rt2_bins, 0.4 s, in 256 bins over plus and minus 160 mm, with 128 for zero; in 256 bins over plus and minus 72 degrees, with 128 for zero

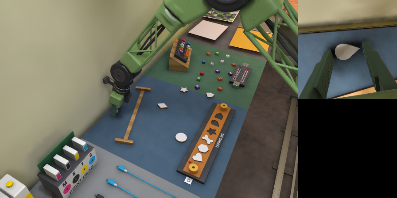R 951 64 7, 27 4 -96, 17 -99 0, 49. Base. Camera 449 649 753, 37 -65 -67, -87 -50 -1

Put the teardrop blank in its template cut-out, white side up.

0 128 128 128 128 128 128 229 128 128 128
